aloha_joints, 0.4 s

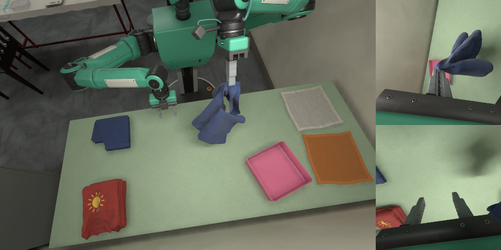R joints 112 41 -89 114 -83 93 -107, 535 -149 253, 25 0 -97, 0 100 0, 59. L joints 136 23 -92 80 101 -96 -30, 608 86 532, 54 0 -84, -84 -4 -54, 2. Torso joints 481. Base. Camera 916 -61 947, -41 0 -91, 14 99 -6
[2.372, 0.400, -1.598, 1.399, 1.769, -1.669, -0.527, 0.02, 1.946, 0.713, -1.559, 1.994, -1.454, 1.619, -1.863, 0.54, 0.481, 0.000, 0.000, 0.000]

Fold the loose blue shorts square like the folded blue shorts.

[2.370, 0.375, -1.595, 1.375, 1.771, -1.666, -0.573, 0.02, 1.946, 0.714, -1.559, 1.995, -1.454, 1.618, -1.863, 0.54, 0.481, 0.000, 0.000, 0.000]
